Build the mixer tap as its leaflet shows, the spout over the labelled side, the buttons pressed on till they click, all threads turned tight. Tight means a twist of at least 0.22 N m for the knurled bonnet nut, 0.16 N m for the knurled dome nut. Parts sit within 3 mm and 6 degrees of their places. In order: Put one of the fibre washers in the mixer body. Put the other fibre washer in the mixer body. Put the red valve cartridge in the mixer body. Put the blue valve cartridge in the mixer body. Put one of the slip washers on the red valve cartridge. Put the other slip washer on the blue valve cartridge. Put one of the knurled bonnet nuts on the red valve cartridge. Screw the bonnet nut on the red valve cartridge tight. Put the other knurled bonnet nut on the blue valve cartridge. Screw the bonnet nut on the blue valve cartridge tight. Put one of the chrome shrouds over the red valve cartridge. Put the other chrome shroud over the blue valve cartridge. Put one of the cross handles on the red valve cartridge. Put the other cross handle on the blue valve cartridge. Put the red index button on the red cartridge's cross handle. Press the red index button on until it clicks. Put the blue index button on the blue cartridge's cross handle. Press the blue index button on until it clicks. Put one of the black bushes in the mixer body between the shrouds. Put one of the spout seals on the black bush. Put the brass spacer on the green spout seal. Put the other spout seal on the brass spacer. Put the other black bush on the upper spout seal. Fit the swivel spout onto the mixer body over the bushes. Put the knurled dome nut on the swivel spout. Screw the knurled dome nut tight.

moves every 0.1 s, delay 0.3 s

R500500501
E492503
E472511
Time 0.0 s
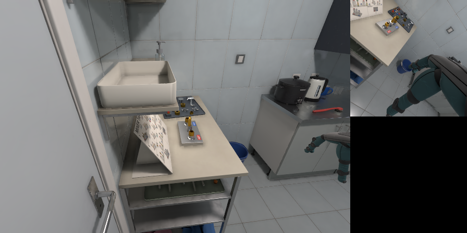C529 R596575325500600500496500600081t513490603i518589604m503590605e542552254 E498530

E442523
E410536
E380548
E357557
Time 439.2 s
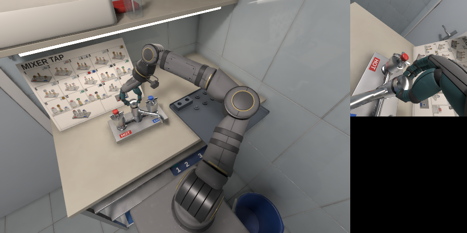C549 R455612367501600500400501505030t512518604i520561605m505561605e544573324 E466550

R500499501500573501500t502514497i499493499m501494499
R500500501500573500500t502515496i499492498m500493498
R499501501500573500500t501511498i499493499m500495499
R500502501500573500500t502512497m500495498
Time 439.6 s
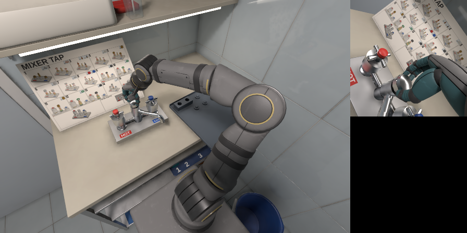C549 R456612367500600500436500577030t512519604i520561605m505561605e533551299 E466550

R500501501501573500500
R501500501501574500500t503515496i499493498m500495498
R500499501501574499500t503517496e409525490
R500499501501574500500t503518496i499493498m500495499
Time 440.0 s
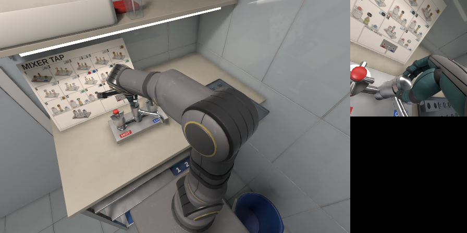C549 R456612368500600499513501599029t511518604i520560605m505559605e507545286 E466550

R500500501500568500500
R500500501500556500500e449535522
R500500501500544500500
R501500501500537500500
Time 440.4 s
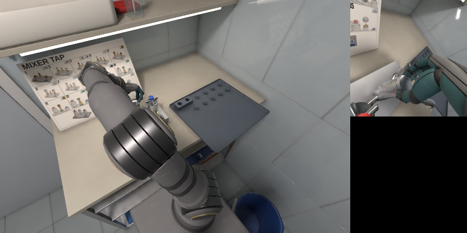C549 R456612368500600501582500558029t510517604i520559605m505559605e479554285 E466550

R501499501500530500500t506518496
R501499501499520500500
hold
hold
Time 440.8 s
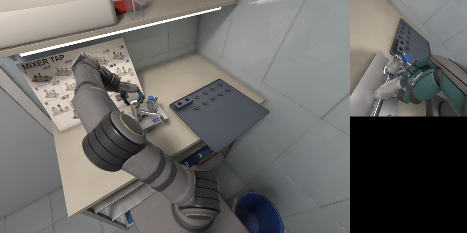C549 R456612368500600501599500514029t510518604i520559605m505559605e469563293 E466550

R501499501
Rt507518496
R501500501
hold
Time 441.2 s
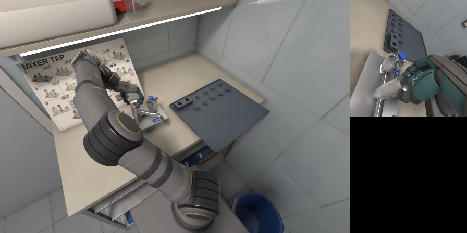C549 R456612368500600500600500506029t510518604i520559605m505559605e468565295 E466550

hold
hold
Rt506517497i499494499m500496499
Rt503508499i500497500m500498500
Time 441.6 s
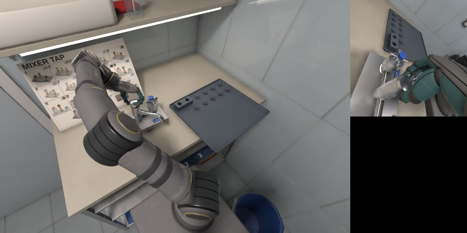C549 R456612368500600500600500506029t511517604i520559605m505558605e468565295 E466550

R501499502t499500500i500501500m500501500
Rt500499500
R500498501t500499500i500502500m500502500
Rt501499500i500503500m500502500
Rt501498500i500504500m500503500
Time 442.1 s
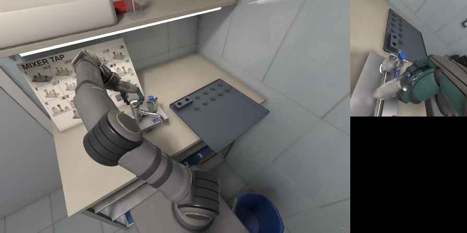C549 R456613368500600500600500506031t510515605i520559605m505559605e468565295 E466550

Rt502496500i500505500m500506500
Ri500504500
Rt501498500i500503500
Rt501500500
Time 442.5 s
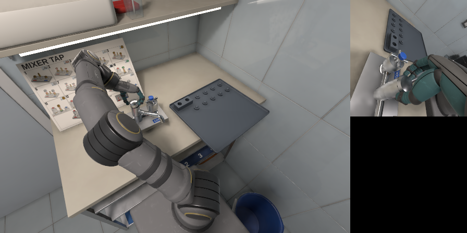C549 R456612368500600500600500506036t511513605i520563605m505562605e468565295 E466550

R501500500500495500500
R501500500500488500500i500501500
R501499501500471500500
R501499501500453500500e531468470
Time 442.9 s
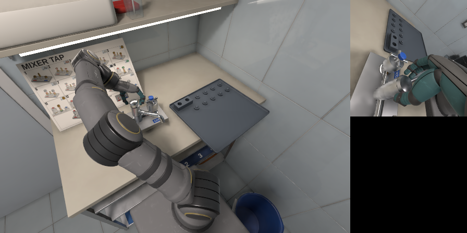C549 R456612367500600500600500507043t512511605i520566605m505567605e468565294 E466550

R501499501500438500500
R500500500500430500500e567457476
R500501501500428500500
R499501501500427500500
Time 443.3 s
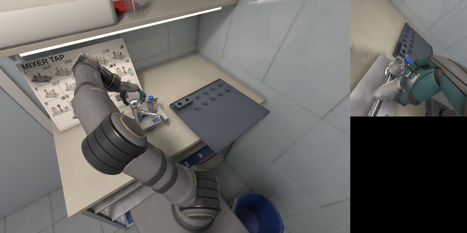C550 R459615366500600500587500549043t513511605i520567605m505567605e480559284 E466550

R499502501500427501500
R498502500500427501500e591492526
R499501500500428501500
R499498500500428501500
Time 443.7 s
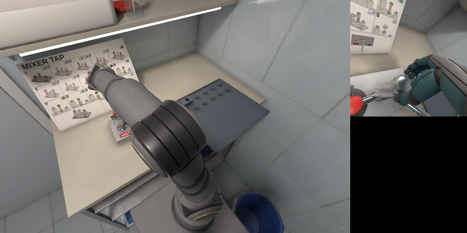C549 R456612368500600500523500597043t513511605i520567605m505567605e503545285 E466550

R500498501501428500500
R500500501500427500500
R500502501500427500500
R500503501500427500500
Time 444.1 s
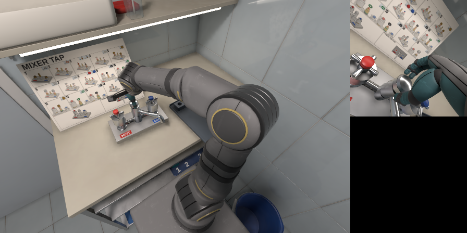C549 R456612367500600500444500583043t513511605i520567605m505567605e531549298 E466550

R500503501500427501500
R500502500499427501500
R500502500499434501500
R500501500499447500500
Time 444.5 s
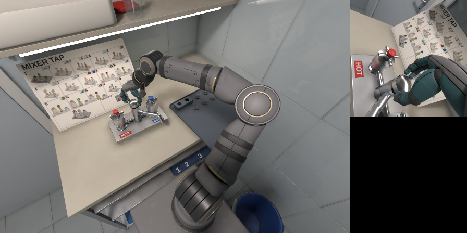C549 R455612367501600500401501515043t513511605i520567605m505567605e545572322 E466550

R500501500500458500500e467521525
R500500500500464500500
R500500500500473500500
R500499500500484500500
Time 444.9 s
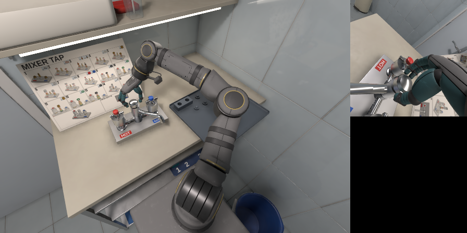C550 R458615365500600499413500450043t513511605i520567605m505567605e539587334 E466550

hold
hold
hold
Rt500501500
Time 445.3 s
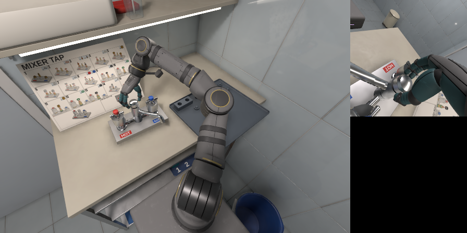C550 R459615365500600499428500431043t513511605i520567605m505567605e533589337 E466550

Rt500505500i500495500m500496500
hold
Rt500505500m500496500
Rt500505500i500496500m500496500
Rt500499500i500496500m500496500
Ri500496500m500496500
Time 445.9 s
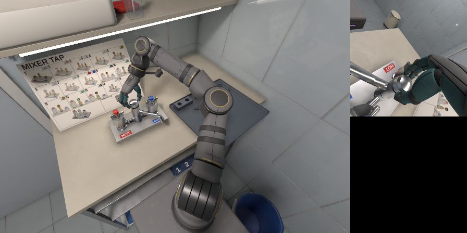C549 R455612367500600500427500431036t513515605i520563605m505563605e530586339 E466550

Rt500504499i499500500m500499500
Rt501512498i499498500m500498499
Rt501518496i499495499m500495498
Rt502518496i500493499m500493498
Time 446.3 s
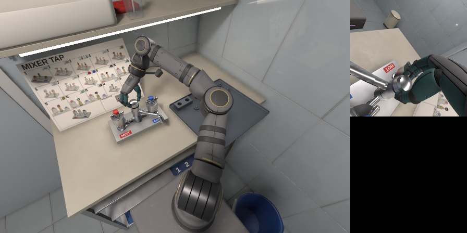C549 R455612367500600500427500431034t512514605i520560605m505560605e530586339 E466550

Ri500492498m500492498
hold
Ri499492498
hold
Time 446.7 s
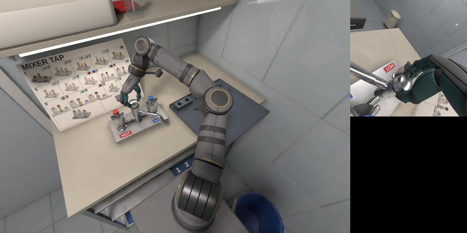C549 R456612367500600499427500431030t512518604i520560605m505561605e529587339 E466550

R500500499500505500500
R500500500500512500500
R500500500500529500500
R500499500500547500500e539482476
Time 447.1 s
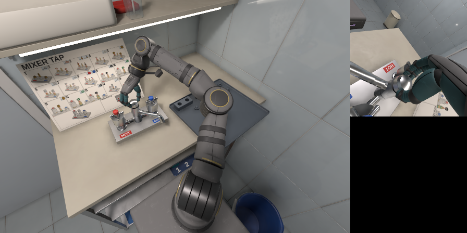C549 R455612367500600499427500432030t512517604i520560605m505560605e530586339 E466550

R500499500500562500500
R500499500500569500500
R500499500500572500500e521444441
R500499501500573501500
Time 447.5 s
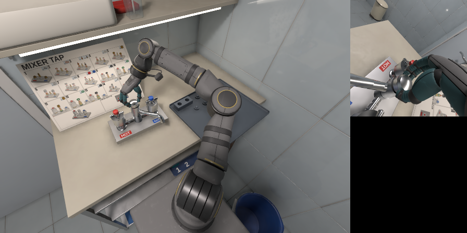C550 R458615365501600500408500461030t512517604i520560605m505560605e544584331 E466550

R500499501500573501500
R500499501501573501500
R500499501501573501500
R500500501500573501500
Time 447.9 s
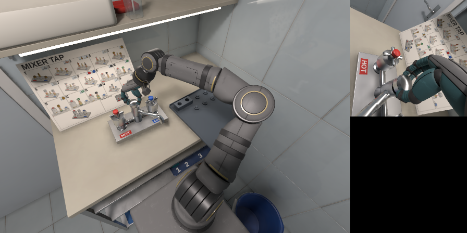C549 R455612367501600500409501541030t512518604i520560605m505560605e543561311 E466550

R500501501500573500500
R500501502500573500500
R501500502501573500500
R501500501501573500500
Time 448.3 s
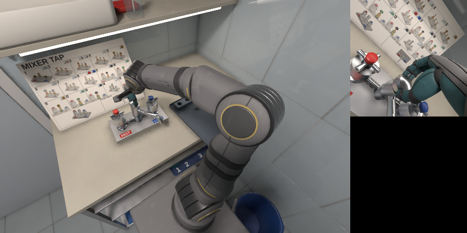C549 R456612367500600499468500595030t512518604i521560605m505560605e518545289 E466550

R501500501501573500500t504517496m500494498e410529493
R501500501501573500500
R501500501500565500500e435538520
R501500501500553500500
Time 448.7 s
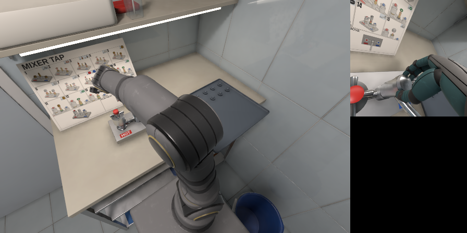C549 R456612368500600500548500588030t512517604i521559605m505559605e489549283 E466550

R501500501500542500500
R501500501500536500500
R501500501499527500500
R501500501499516500500
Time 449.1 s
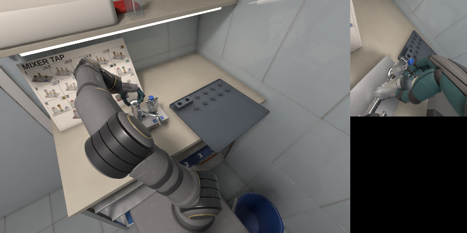C549 R456612368500600501594500535030t512517604i520559605m505559605e472560290 E466550

hold
R501500501500502500500
hold
hold
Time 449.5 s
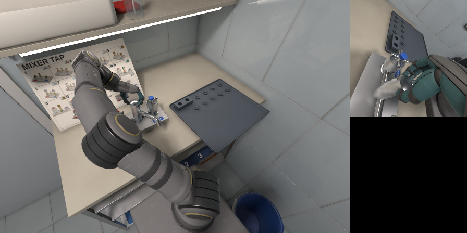C549 R456613367500600500600500507030t512517604i520559605m505559605e468566294 E466550

hold
hold
hold
hold
Rt503514498i499495499m500496499
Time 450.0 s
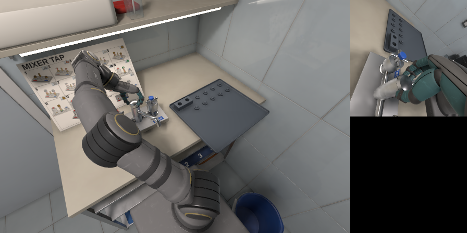C549 R456613367501600500600499506029t513517604i520559605m505559605e467566295 E466550

Rt501505500i500498500m500498500
R501499501t500499500i500501500m500501500
Rt500499500
Rt500499500i500502500m500502500
Rt501499500i500503500m500503500
Rt501496500i500505500m500506500
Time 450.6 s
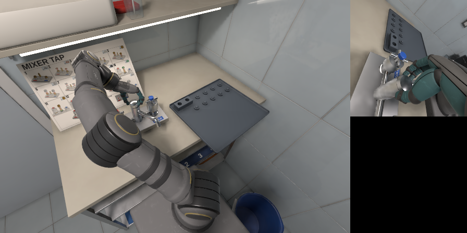C549 R456613368501600500600499506033t512514605i520560605m505560605e467566295 E466550

Ri500505500m500506500
hold
Rt500499500i500502500
R501500500500499500500
R501500501500493500500t500501500
